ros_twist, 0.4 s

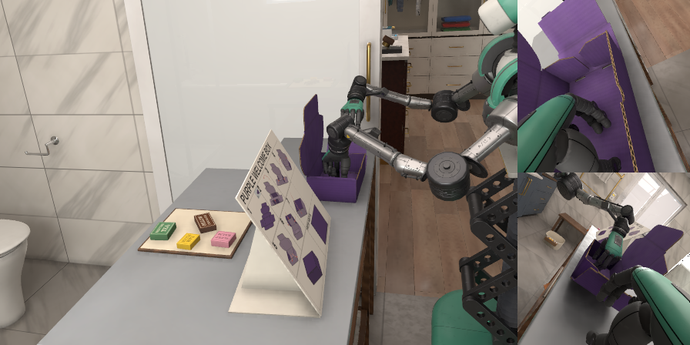R 529 -162 87, 0 41 -91, 0 91 41, 41, tips 15 17 124, 23 73 125, 6 73 125, -10 41 66, -21 39 60. L 528 150 23, -5 16 -99, -31 94 16, 41, tips 15 -19 125, 24 -75 126, 7 -74 125, -10 -40 66, -21 -39 59. Base. Camera 299 1531 645, 32 -87 -38, -95 -31 -8

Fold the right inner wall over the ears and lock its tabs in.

right_twist: {linear: {x: 0.001, y: 0.003, z: -0.022}, angular: {x: 0.00, y: 0.00, z: 0.00}}
right_gripper: {position: 0.040}
right_thumb: {thumb_x: 0.000, thumb_y: 0.002, thumb_z: 0.000}
right_index: {index_x: 0.000, index_y: 0.000, index_z: 0.000}
right_middle: {middle_x: 0.000, middle_y: 0.000, middle_z: 0.000}
right_ring: {ring_x: 0.000, ring_y: 0.000, ring_z: 0.000}
right_little: {little_x: 0.002, little_y: 0.000, little_z: -0.003}
left_twist: {linear: {x: 0.000, y: 0.000, z: 0.000}, angular: {x: 0.00, y: 0.00, z: 0.00}}
left_gripper: {position: 0.048}
left_thumb: {thumb_x: 0.000, thumb_y: 0.000, thumb_z: 0.000}
left_index: {index_x: 0.000, index_y: 0.000, index_z: 0.000}
left_middle: {middle_x: 0.000, middle_y: 0.000, middle_z: 0.000}
left_ring: {ring_x: 0.000, ring_y: 0.000, ring_z: 0.000}
left_little: {little_x: 0.000, little_y: 0.000, little_z: 0.000}
cmd_vel: {linear: {x: 0.000, y: 0.000}, angular: {z: 0.000}}
